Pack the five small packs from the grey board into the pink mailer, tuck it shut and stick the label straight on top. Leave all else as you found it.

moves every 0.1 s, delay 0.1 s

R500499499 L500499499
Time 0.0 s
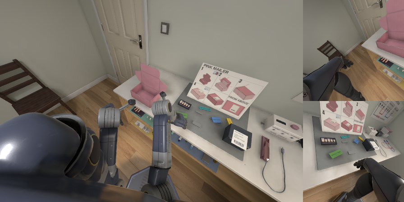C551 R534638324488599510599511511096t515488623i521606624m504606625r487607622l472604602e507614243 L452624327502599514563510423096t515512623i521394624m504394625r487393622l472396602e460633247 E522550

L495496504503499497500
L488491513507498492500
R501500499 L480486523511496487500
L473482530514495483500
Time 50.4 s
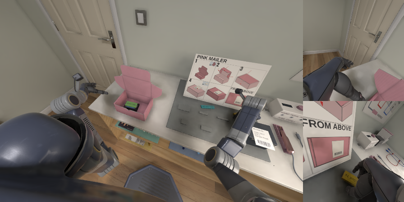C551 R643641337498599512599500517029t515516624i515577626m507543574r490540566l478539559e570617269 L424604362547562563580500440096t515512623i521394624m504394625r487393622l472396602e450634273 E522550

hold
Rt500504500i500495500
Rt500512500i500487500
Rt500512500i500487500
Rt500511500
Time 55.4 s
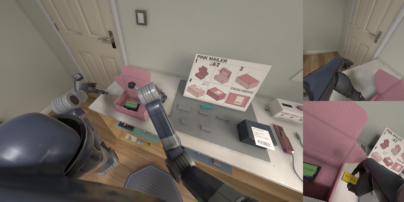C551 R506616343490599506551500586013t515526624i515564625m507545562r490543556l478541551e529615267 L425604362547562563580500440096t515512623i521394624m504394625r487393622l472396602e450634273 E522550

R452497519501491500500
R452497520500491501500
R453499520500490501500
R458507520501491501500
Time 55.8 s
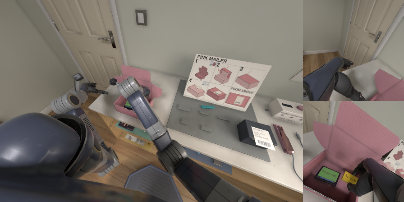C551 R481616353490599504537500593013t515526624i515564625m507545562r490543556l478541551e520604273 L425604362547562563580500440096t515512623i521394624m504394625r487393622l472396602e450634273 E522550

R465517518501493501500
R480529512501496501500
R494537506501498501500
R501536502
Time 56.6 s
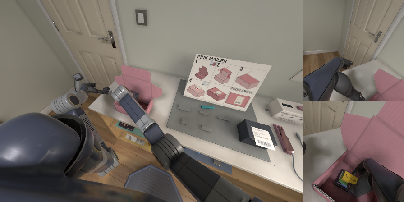C551 R465635361488599503526500597014t515526624i515565626m507545562r490543556l478541551e516598275 L425604362547562563580500440096t515512623i521394624m504394625r487393622l472396602e450634272 E522550

Rt500497500i500503500
Rt500496500i500504500
Rt500495500i500507500m500499505r500498504l500500503
Rt500497500m500498507l500499503
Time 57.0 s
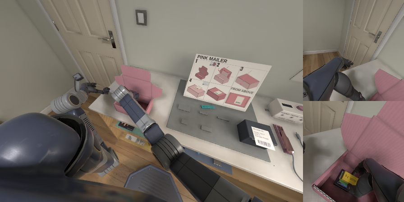C551 R465635361488599503526500597019t515523624i515568626m507545562r490543556l478541551e516598275 L425604362547562563580500440096t515512623i521394624m504394625r487393622l472396602e451634273 E522550

Rm499499508r500498507l501498506
Rm499500506r500500504l500499503
Rm500500504r500500504
Rm500500502l500500502
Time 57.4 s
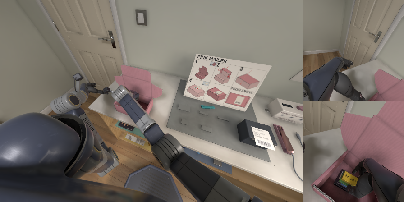C551 R466635361488599503526500597024t515520624i515574626m506543570r490541562l478540556e516598275 L425604362547562563580500440096t515512623i521394624m504394625r487393622l472396602e451634273 E522550

Rm500500502r500500502
Rr500500502
Rl501500501
Rr500499501l501500501
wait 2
R501499498
Rl500499501
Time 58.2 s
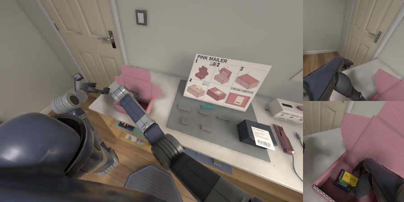C551 R466635361488599503526500597024t515520624i515574626m506543574r490540566l479540559e516598275 L425604362547562563580500440096t515512623i521394624m504394625r487393622l472396602e451634273 E522550

R501499499
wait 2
R501485498
R501471497
R503459493
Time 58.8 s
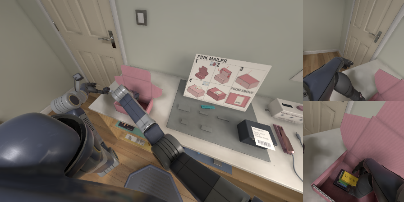C551 R466633361488599503526500597024t515520624i515574626m506543574r490540566l479539560e516598275 L425604362547562563580500440096t515512623i521394624m504394625r487393622l472396602e451634272 E522550

R508456489500499501500t500499500i500501500
R523468483501499503500
R539485477501498505500
R547495474501498505500
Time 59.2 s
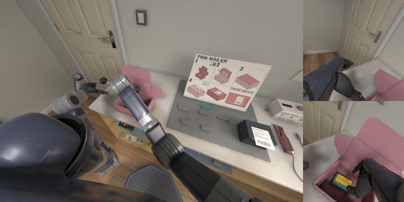C551 R471616357486599504525500597025t515519624i515575626m506543574r490540566l479539560e518600274 L425604362547562563580500440096t515512623i521394624m504394625r487393622l472396602e451634273 E522550

R550500475500498505500e524534480
R549503475500498505500
R549503476501498505500
R550503479501497505500
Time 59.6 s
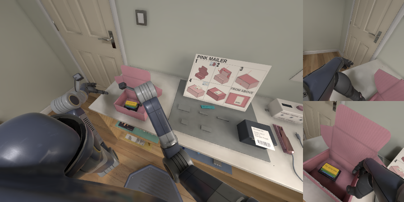C551 R491615346477597505522500598026t515519624i515575626m506543574r490540566l479539560e528616266 L425604362547562563580500440096t515512623i521394624m504394625r487393622l472396602e450634273 E522550

R551503482500497505500
R552504488500498504500
R553504493500498503500
R553504499500498502500
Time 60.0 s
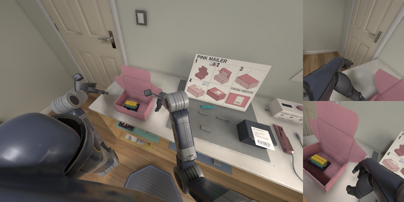C551 R513617339470595506519500598026t515519624i515575626m506543574r490540566l479539560e539624258 L425604362547562563580500440096t515512623i521394624m504394625r487393622l472396602e450634273 E522550

R552504504500497501500
R552504508500497501500
R552504509500498501500
R552503509500498501500
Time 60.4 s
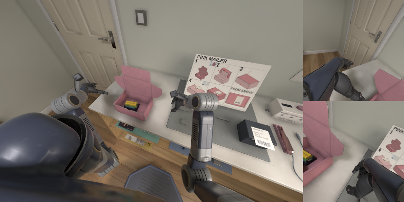C551 R536619341467594504514500599026t515519624i515575626m506543574r490540566l479539560e547626258 L425604362547562563580500440096t515512623i521394624m504394625r487393622l472396602e450634273 E522550

R552503508501498501500
R552504508501498501500
R551504508
R551503509500498501500
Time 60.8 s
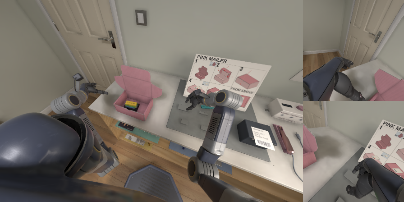C551 R559621345466594504511500599026t515519624i515575626m506543574r490540566l479539560e554623263 L425604362547562563580500440096t515512623i521394624m504394625r487393622l472396602e450634273 E522550

R552504509500498501500
R552504508501498501500e520486517
R551504508
R551504509501498500500
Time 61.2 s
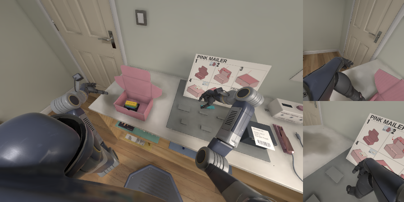C551 R582623349464593502508500600026t515519624i515575626m506543574r490540566l479539560e563618270 L425604362547562563580500440096t515512623i521394624m504394625r487393622l472396602e450634273 E522550

R549506508500498500500
R536511505500499501500
R522515503
R510511501
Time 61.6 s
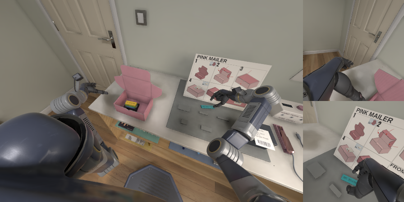C551 R601626353462593501505501600026t515519624i515575626m506543574r490540566l479539560e574610276 L424604362547562563580500440096t515512623i521394624m504394625r487393622l472396602e450634273 E522550

R502503499501500499500
hold
hold
hold
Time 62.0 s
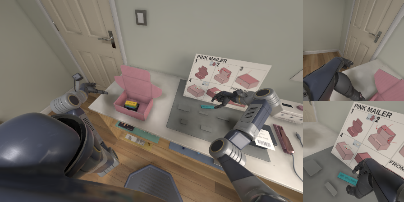C551 R604629354463593502505500600026t515519624i515575626m506543574r490540566l479539560e575610275 L424604362547562563580500440096t515512623i521394624m504394625r487393622l472396602e450634273 E522550

hold
R499499500
hold
hold
R500500499
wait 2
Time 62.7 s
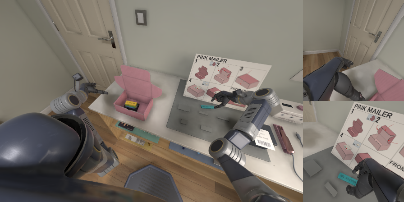C551 R604629354463593502505500600026t515519624i515575626m506543574r490540566l479539560e575610275 L424604362547562563580500440096t515512623i521394624m504394625r487393622l472396602e450634273 E522550

Rt500499500i500502500
Rt500492501i499509501
Rt500482501i499520500
Rt500474499i500525498
Rt501477498i501520497
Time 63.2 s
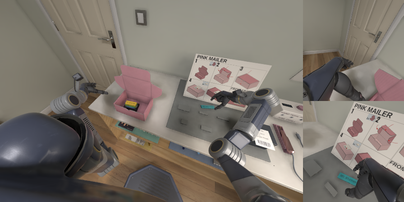C551 R604629354463593502505500600039t514511625i514586627m506544574r490540566l479539560e575610275 L424604362547562563580500440096t515512623i521394624m504394625r487393622l472396602e450634273 E522550

hold
hold
hold
hold
hold
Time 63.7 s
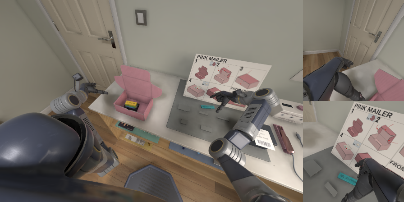C551 R604629354463593502505500600072t515488623i515605624m506544574r490540566l479539560e575610275 L424604362547562563580500440096t515512623i521394624m504394625r487393622l472396602e450634273 E522550

R499501500t500509502i500491502
R498504501t500516501i500483499
R498505501t500515499i500484497
R498504501t500510495i500488489
R498504501t500509489i501488484
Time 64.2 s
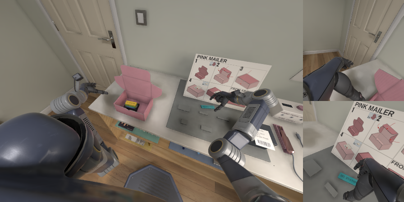C551 R603631355463593502505500600049t516502624i515589623m506544574r490540566l479539560e575610275 L424604362547562563580500440096t515512623i521394624m504394625r487393622l472396602e450634273 E522550

R498505501500501500500t500511484i501489487
R498505500t501511487i501495493
R498504500t500507493i500498499
R498504501i500498500
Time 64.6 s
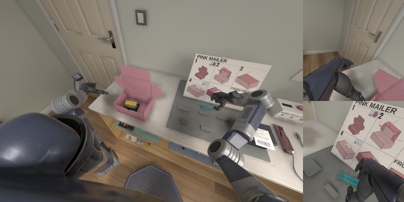C551 R602633355463593502506500600029t516516609i516575607m506544574r490540566l479539560e574611275 L424604362547562563580500440096t515512623i521394624m504394625r487393622l472396602e450634273 E522550

R498504501i500499500
R498505501t500503499i500497499m500500498r500500499l500501499
R499505501t500500499i500499500m499500500r499500500l500501500
R499504501t500502499i500497499m500500499r500500499l500500499
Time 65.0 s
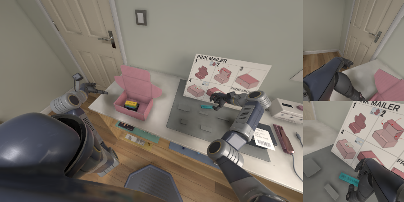C551 R602635356463593502506500600025t516519607i516574607m506544574r490540566l479539560e573612274 L424604362547562563580500440096t515512623i521394624m504394625r487393622l472396602e450634273 E522550

R498504501t500499500i500499500m500500501r500500501l501500500
R498506501t500502500i500497500m501500499r500500499l501500499
R498507501t501500501i500501501m500500501r500500501l500500501
R498509501
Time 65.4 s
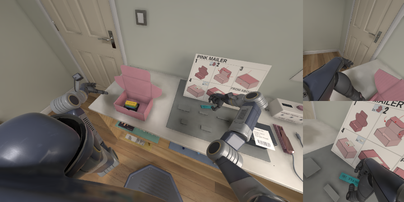C551 R601638357463593502505500600022t516520606i517571607m506544573r490540566l479539559e573612274 L424604362547562563580500440096t515512623i521394624m504394625r487393622l472396602e450634273 E522550

R498512501500501500500
R499515501i500501500
R500516500
R500510499
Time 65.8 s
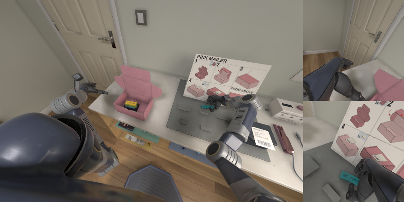C551 R600643358463593502506500600022t517521607i517572608m506544574r490540566l478539560e572613273 L424604362547562563580500440096t515512623i521394624m504394625r487393622l472396602e450634273 E522550

hold
hold
Rt500505500i500496500
Ri500495500
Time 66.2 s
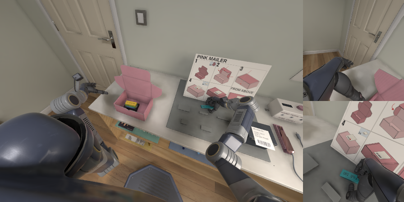C551 R600646358463593502506500600022t517521607i517573608m506544574r490540566l478539560e572614273 L424604362547562563580500440096t515512623i521394624m504394625r487393622l472396602e450634273 E522550

Ri500495500
Rt500502500i501495500
Rt500502500i501495500
Ri500495500
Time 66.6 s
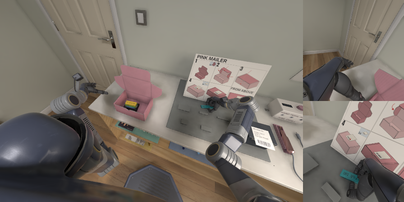C551 R600646358463593502506500600014t517526607i518566608m506543574r490540566l478539560e572614273 L424604362547562563580500440096t515512623i521394624m504394625r487393622l472396602e450634273 E522550

Rt500503499i500495500
Rt500501500i500499500
Rt500501499i500498499m500500499r500500499l501500499
Rt501503498i501496497m500500497r500500497l501500497
Rt500505498i501494497
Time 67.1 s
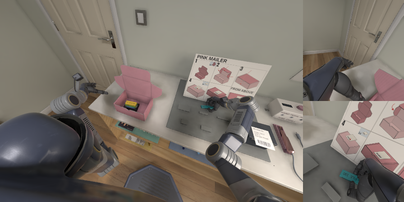C551 R600646358463593502506500600011t517527607i518563608m506543574r490540566l479539560e572614273 L425604362547562563580500440096t515512623i521394624m504394625r487393622l472396602e450634273 E522550

Rm500500497r500500497l501500497
R500498499t500506498i501493498m500500497r500500497l501500497
R500494499i501493497m500500497r500500497
R500489499m500500497r500500497l500500498
